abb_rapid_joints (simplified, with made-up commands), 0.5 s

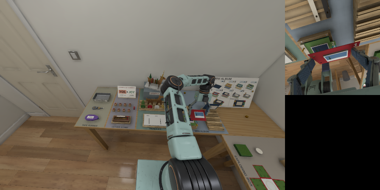R joints -6 82 -74 73 57 87 119, 461 -289 130, -38 0 -92, -1 -100 0, 119. Torso joints 442. Base. Camera 1 139 781, 71 3 -71, 5 -100 0
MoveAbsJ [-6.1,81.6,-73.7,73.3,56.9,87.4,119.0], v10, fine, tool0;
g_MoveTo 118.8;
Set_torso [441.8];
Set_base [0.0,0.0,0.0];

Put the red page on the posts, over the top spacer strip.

MoveAbsJ [-4.8,90.4,-71.0,55.8,49.5,101.6,132.2], v150, fine, tool0;
g_MoveTo 111.1;
Set_base [0.0,0.1,0.0];
